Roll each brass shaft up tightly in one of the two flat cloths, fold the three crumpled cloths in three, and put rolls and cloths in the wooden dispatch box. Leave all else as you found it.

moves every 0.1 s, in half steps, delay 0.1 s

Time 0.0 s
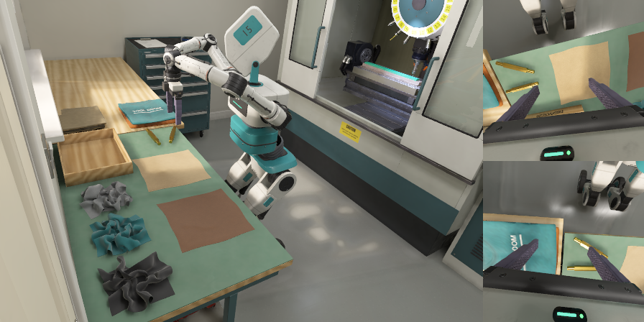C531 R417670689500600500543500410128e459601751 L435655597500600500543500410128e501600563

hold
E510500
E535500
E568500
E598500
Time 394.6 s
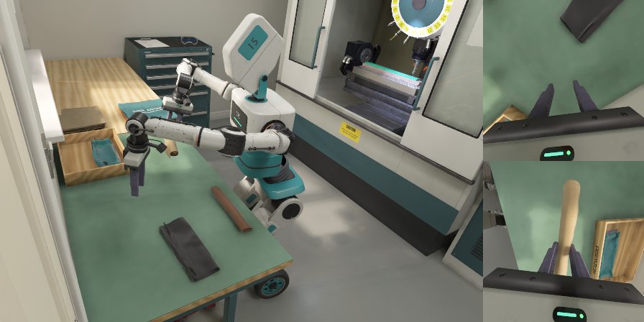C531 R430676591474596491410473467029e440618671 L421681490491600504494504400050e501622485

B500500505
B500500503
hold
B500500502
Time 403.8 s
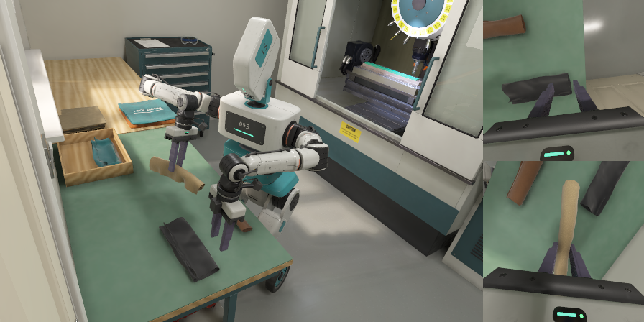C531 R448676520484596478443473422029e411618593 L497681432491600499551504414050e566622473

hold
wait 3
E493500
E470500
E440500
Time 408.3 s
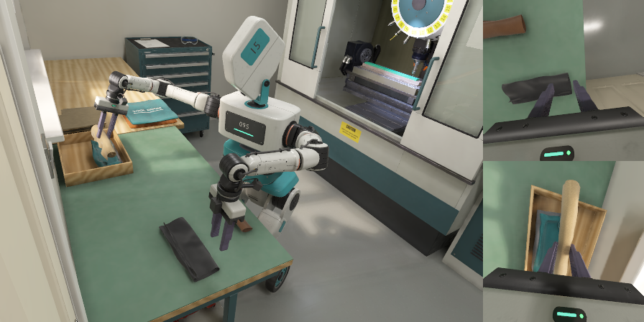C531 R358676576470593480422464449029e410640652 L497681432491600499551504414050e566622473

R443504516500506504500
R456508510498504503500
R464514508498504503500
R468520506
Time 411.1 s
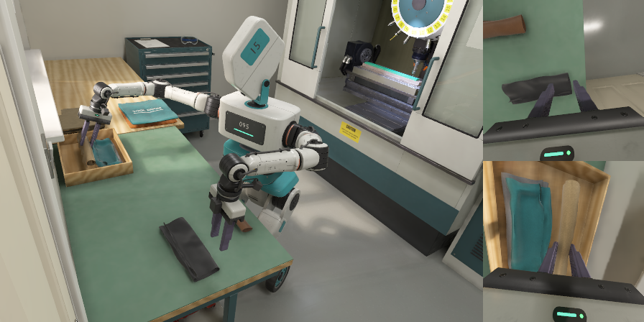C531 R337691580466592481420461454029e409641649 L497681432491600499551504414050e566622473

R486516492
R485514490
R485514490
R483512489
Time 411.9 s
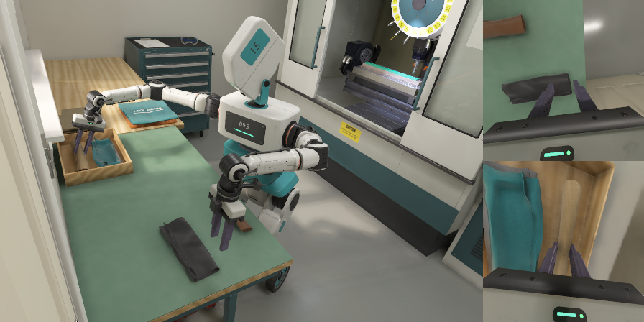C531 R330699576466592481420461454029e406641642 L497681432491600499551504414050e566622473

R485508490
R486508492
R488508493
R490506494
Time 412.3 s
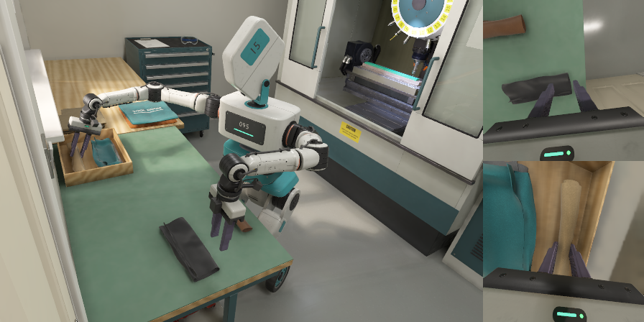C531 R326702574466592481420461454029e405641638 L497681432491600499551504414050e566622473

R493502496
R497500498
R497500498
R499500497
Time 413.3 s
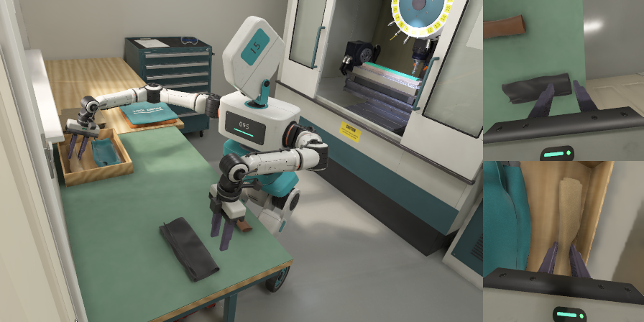C531 R324704573466592481420461454029e404642635 L497681432491600499551504414050e566622473

hold
hold
hold
R501500503
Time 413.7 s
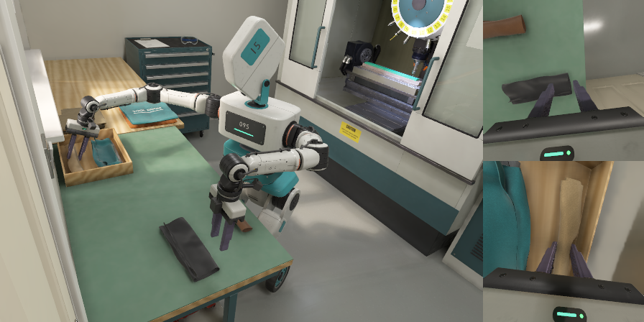C531 R324704573466592481420461454034e404642635 L497681432491600499551504414050e566622473

R502498501500500500508
R502494501
R502492501500500500514
R502490501
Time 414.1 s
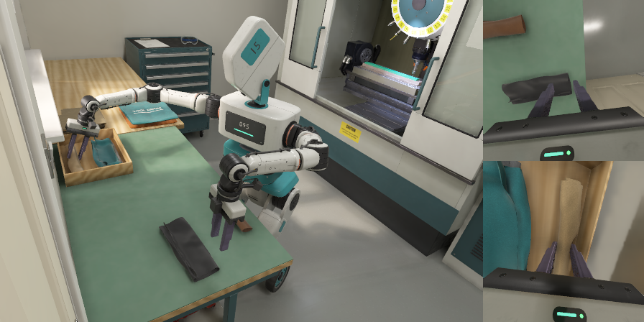C531 R325703573466592481420461454042e404642635 L497681432491600499551504414050e566622473

R502490501
R503490502
R503490502
R505486503
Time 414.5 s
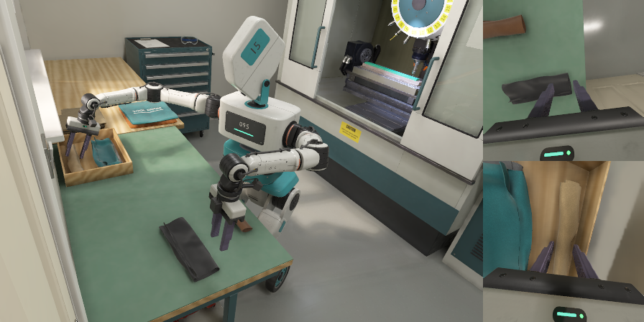C531 R325701573466592481420461454048e404641636 L497681432491600499551504414050e566622473

R507482504
R508476505
R510472506500500500503
R514466508
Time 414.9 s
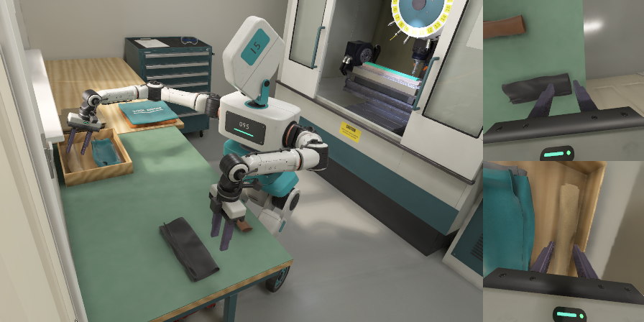C531 R327696574466592480420461454048e405640637 L497681432491600499551504414050e566622473

R515462510
R515458510
R516460508
R516464508
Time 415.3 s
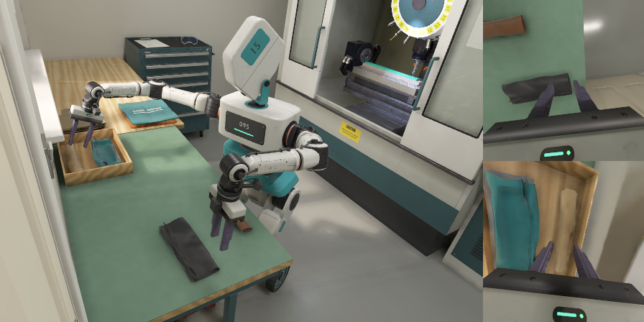C531 R330687576466592480420461454051e406639641 L497681432491600499551504414050e566622473

R514468508
R508476505
R505488503
R502494501
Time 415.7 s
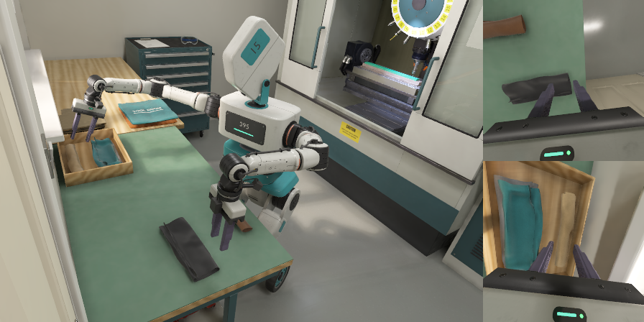C531 R333681578466592480420461454051e407638643 L497681432491600499551504414050e566622473

hold
hold
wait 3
R500502500
hold
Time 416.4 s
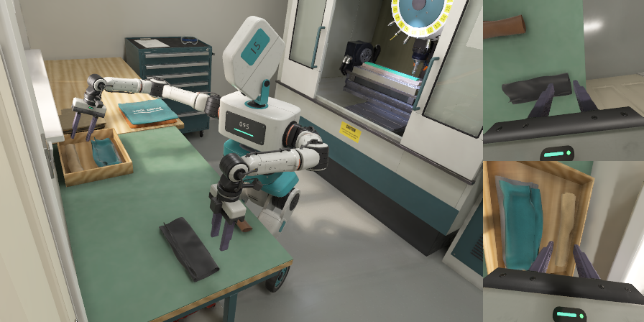C531 R333681578466592481420461454051e407638643 L497681432491600499551504414050e566622473

R500502500
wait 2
R506498499
R517498496
R530494493501500498500
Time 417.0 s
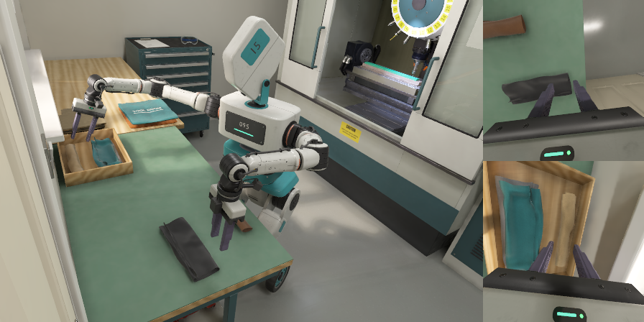C531 R333681577466592481420461454051e407638643 L497681432491600499551504414050e566622473

R542492489502500497500
R559490485502500497500
R573490482502500497500e507496516
R582490478503500495500e505492510
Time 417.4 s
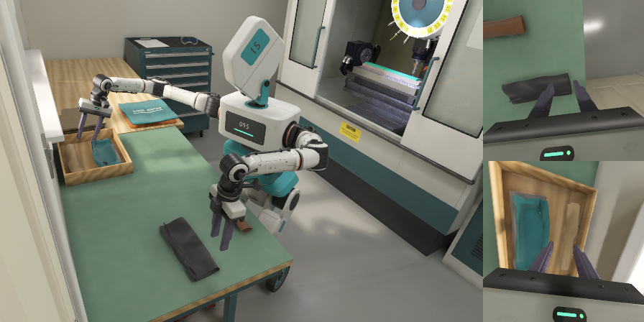C531 R343679575467593482420463454051e408638645 L497681432491600499551504414050e566622473

R590490473503500492500
R593494471
R594496469503500495500
R595498465504500493500
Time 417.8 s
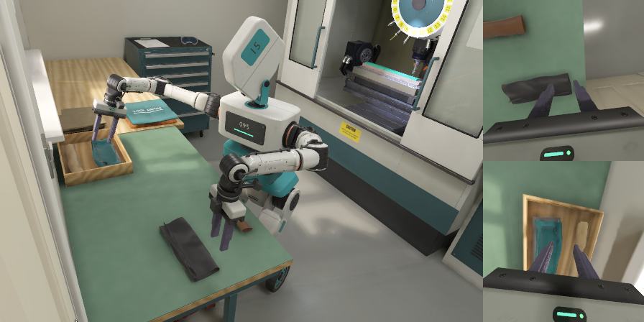C531 R362677569470594483419466453051e408637647 L497681432491600499551504414050e566622473

R598500460
R597502457501498494500
R597502457503498492503
R597502454e491472454
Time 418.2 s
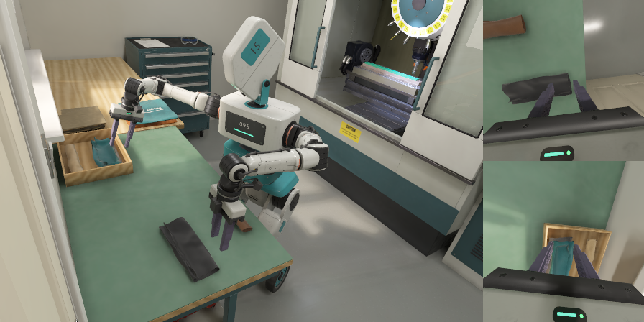C531 R384677561473595485418469452051e407635643 L497681432491600499551504414050e566622473

R596502451503500495500
R595500453501500494500
R593502452501500494500
R594502450
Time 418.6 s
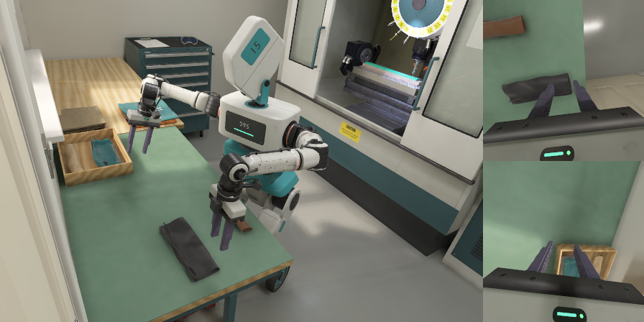C531 R405677550476596487417473452054e405629631 L497681432491600499551504414050e566622473

R594502450501500494500e505468423
R592502451e511466422
R592502451500500496500
R594502450502498497500
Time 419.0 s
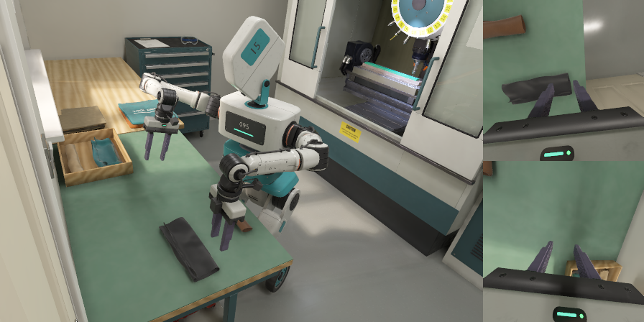C531 R426678539479597488416476452054e406623613 L497681432491600499551504414050e566622473

R594504450502498497500
R594504450500500496500
R593504452500500496500e539480418
R594504455500500496500e547478421
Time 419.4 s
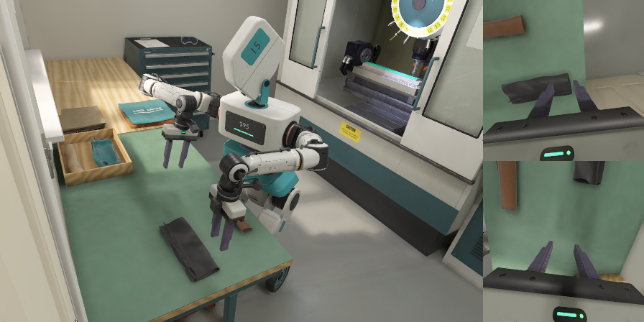C531 R447679528481598490415479451054e412618592 L497681432491600499551503414050e566622473

R593504457
R584504463499498497500
R575506471
R565508475499500497500
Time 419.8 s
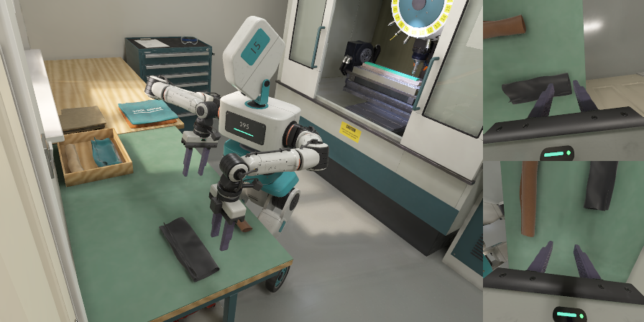C531 R468679519483598491415481451054e423614575 L497681432491600499551504414050e566622473

R559510478
R556512478
R556514478
R555516480501500498500
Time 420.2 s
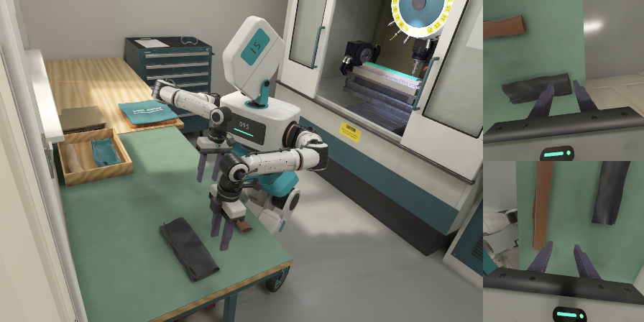C531 R481682514484598491415481451054e432614565 L497681432491600499551503414050e566622473

R555518480
R554522482
R553524483
R550524484
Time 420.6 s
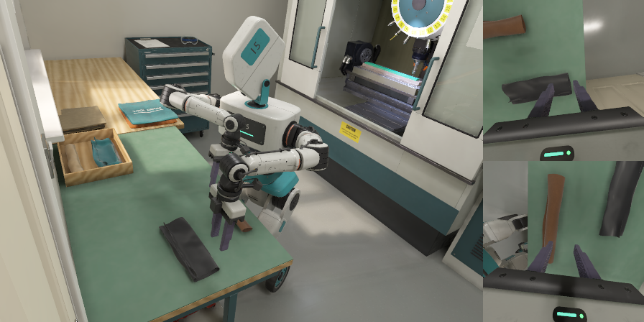C531 R494686509484598492415482451054e442615557 L497681432491600499551504414050e566622473

R544522485
R535520489
R526516493499500497500
R518512497
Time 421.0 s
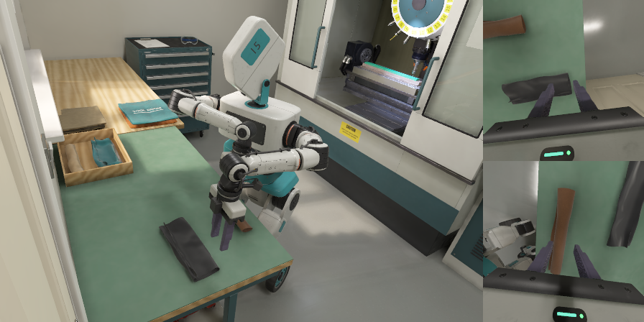C531 R504691506484598492415482451054e451618551 L497681432491600499551504414050e566622473

R511506497
R506502499
hold
R500500500
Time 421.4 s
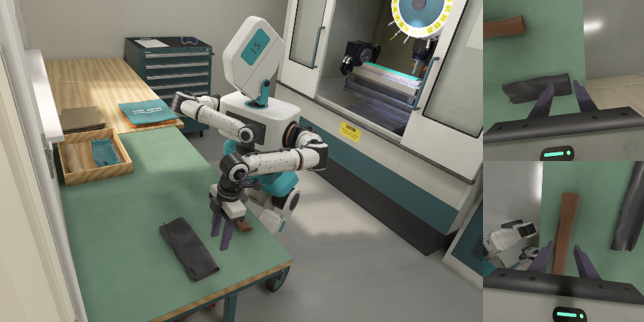C531 R506693505485599492415483451054e452619550 L497681432491600499551504414050e566622473

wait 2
R500502500
R498506499
R497514498
R497520498500500500497
R496524500
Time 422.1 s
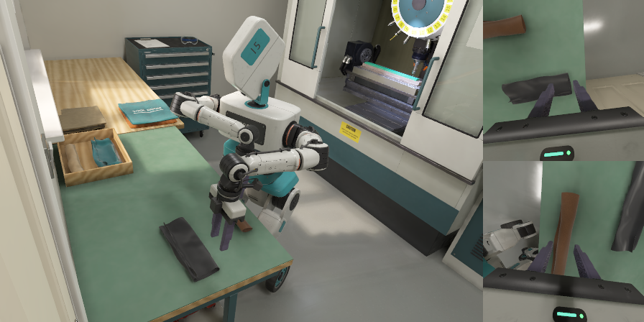C531 R506694505485599492415483451054e452620550 L497681432491600499551504414050e566622473

R495524497
R495522497
R497520498
R498518499
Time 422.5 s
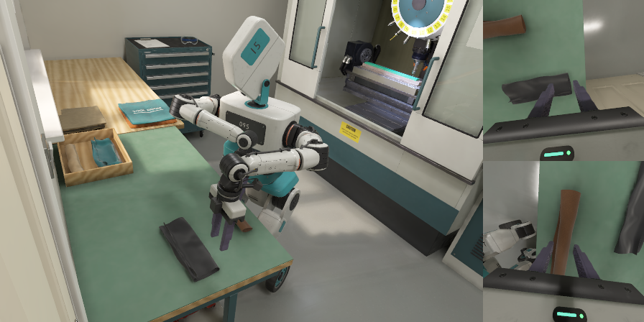C531 R505699505485599492415483451051e451622549 L497681432491600499551504414050e566622473

R498516499
R498516499
R497516498500500500496
R497514498
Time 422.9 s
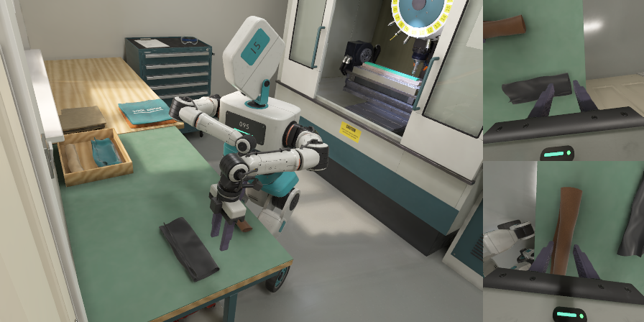C531 R505703504485599492414483451051e451624549 L497681432491600499551504414050e566622473

R498510499
R500508500
hold
R500502500
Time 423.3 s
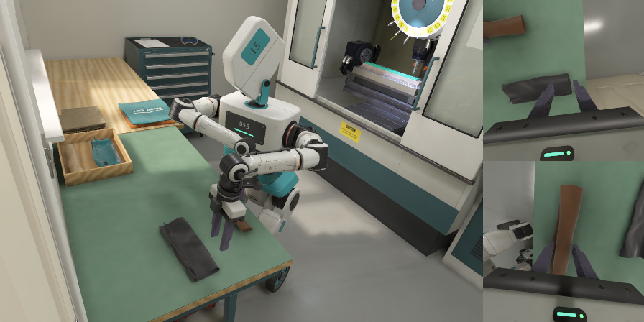C531 R504706504485599492415483451047e451625548 L497681432491600499551504414050e566622473

R500500500500500500493
hold
R500500500500500500493
hold
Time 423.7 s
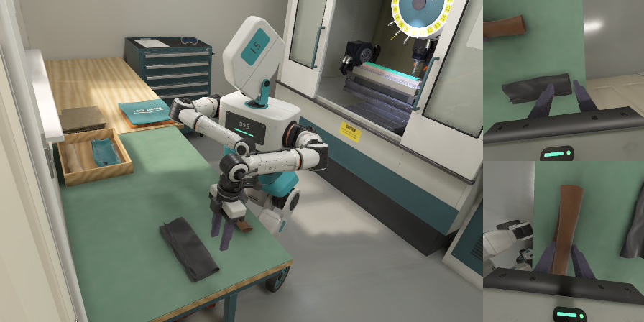C531 R504706504485599492415483451040e451625548 L497681432491600499551504414050e566622473

hold
R502500501
hold
hold
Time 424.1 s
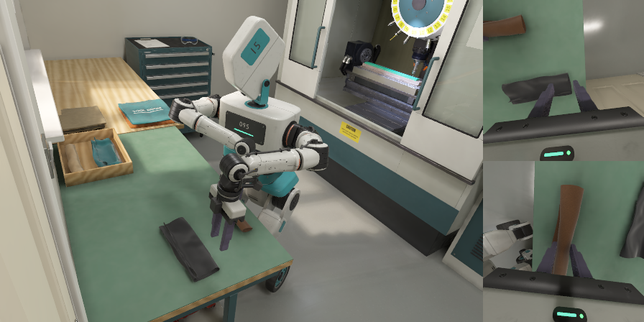C531 R504706504485599492415483451033e451625548 L497681432491600499551504414050e566622473

hold
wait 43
R500500500500500500493
hold
hold
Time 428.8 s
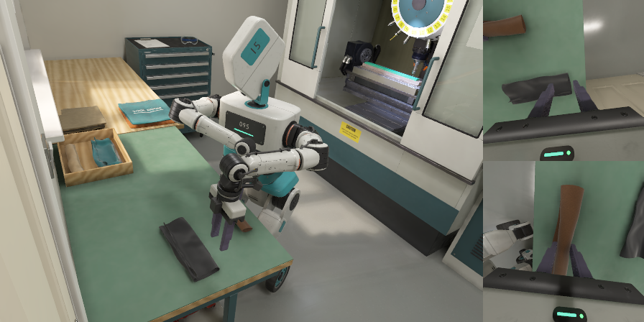C531 R504706504485599491415483451033e451625548 L497681432491600499551504414050e566622473

hold
R502502501500500500490
R502502501500500500490
R502502501501500498490
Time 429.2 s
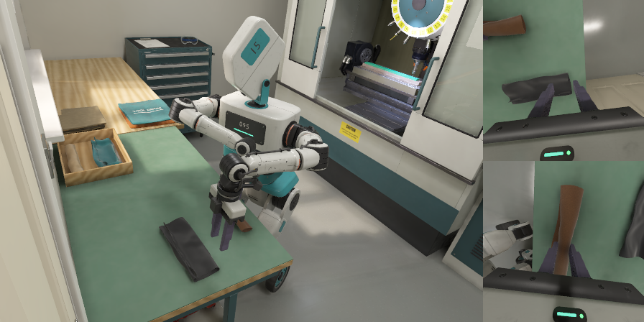C531 R504706504485598491415482451028e451625548 L497681432491600499551504414050e566622473

R502502501501500498490
R502502501500500500490
hold
hold
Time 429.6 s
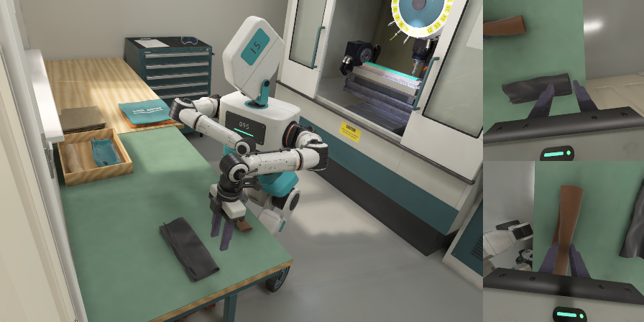C531 R504706504485598491415482451028e451625548 L497681432491600499551504414050e566622473

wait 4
R500500500
R500498500
R500494500501500498500
R500492500
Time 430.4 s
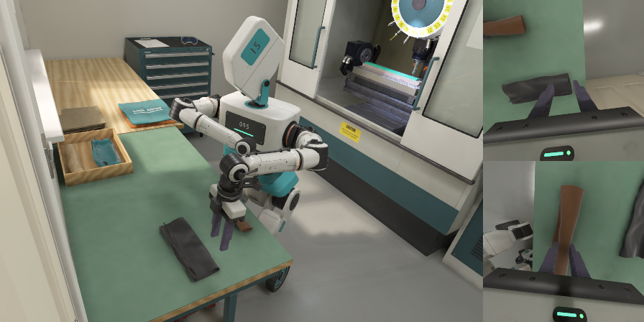C531 R504705504485598491415482451028e451625548 L497681432491600499551504414050e566622473

R500488500
R497480501
R494474499
R491472499
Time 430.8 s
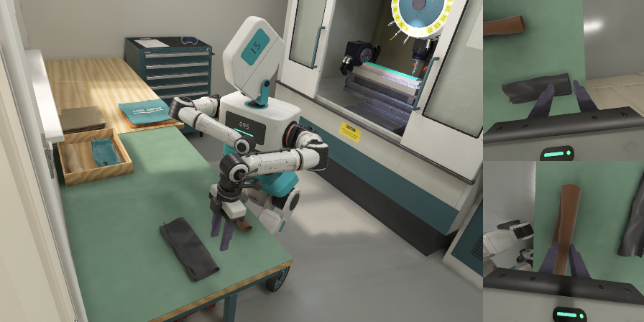C531 R504703504485599491415483451028e451624549 L497681432491600499551504414050e566622473

R489468498501500503500
R488468500
R488472500499500502500
R488476500
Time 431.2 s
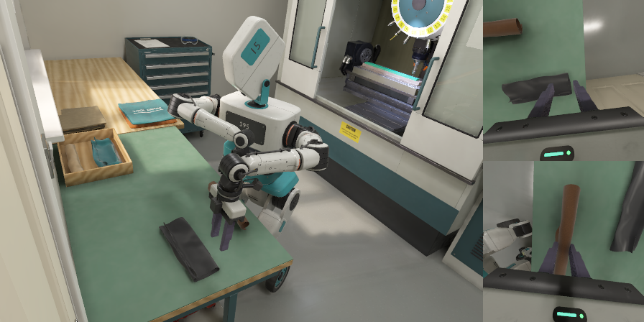C531 R502697504484598491415482451028e450621550 L497681432491600499551504414050e566622473

R493478500499500502500
R496484500
R496490500
hold
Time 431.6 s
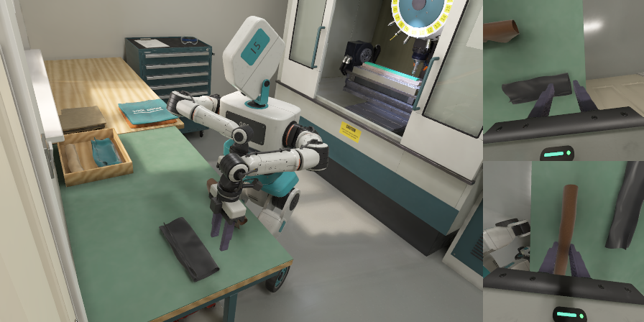C531 R500693504484598491415481451028e449619552 L497681432491600499551504414050e566622473

hold
hold
hold
hold
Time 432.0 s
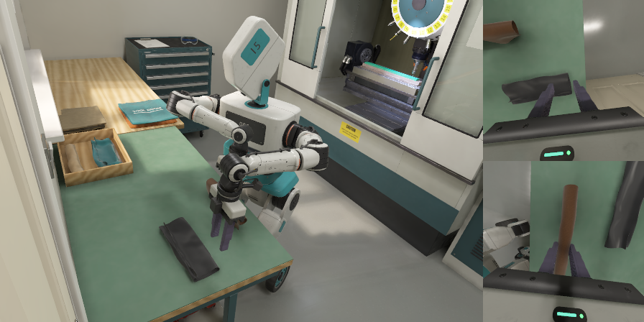C531 R500693504484598491415481451028e448619552 L497681432491600499551504414050e566622473

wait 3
R499494502
R496490502
R491484504
R487478506499500502500
R481474507
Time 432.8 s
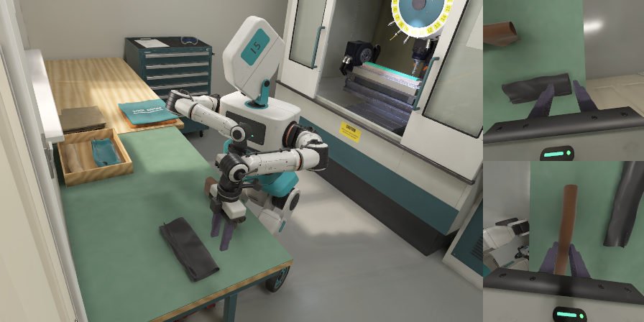C531 R498691504484598491415481451028e447618552 L497681432491600499551504414050e566622473

R476470509
R468466513
R463464517501500503500e473478528
R458468519e469480530
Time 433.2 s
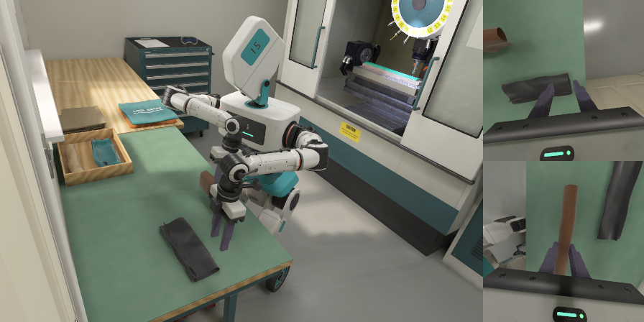C531 R492685507483598490415480451028e443616556 L497681432491600499551504414050e566622473

R453472523e463486533
R441476527499500502500e453490541
R429480534e445494551
R423482537e442498558
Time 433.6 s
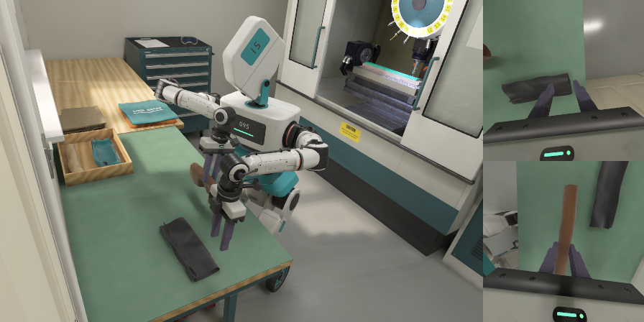C531 R480680512482598489415479451028e434612564 L497681432491600499551504414050e566622473

R422484539e445500562
R421486540e448504564
R420486542e451506568
R421486543501500503500e456508571
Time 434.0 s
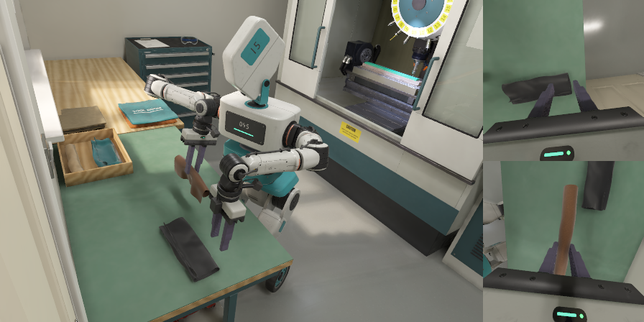C531 R462677521482598489415479451028e421613578 L497681432491600499551504414050e566622473

R423488541e460512572
R423490541e465514572
R420490542e468516574
R420490542e472518575
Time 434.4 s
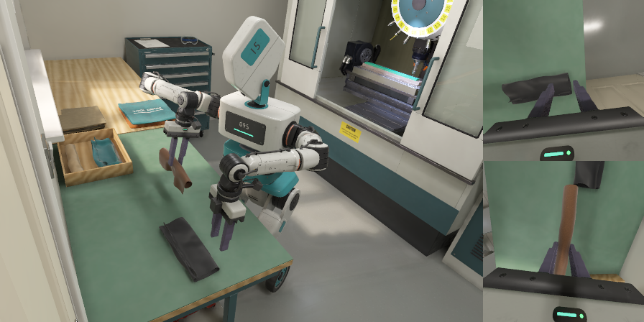C531 R444675531482598489416479451028e412616595 L497681432491600499551504414050e566622473

R421492543e478520573
R423492544501502503500e482522571
R423492544e487520570
R423494544
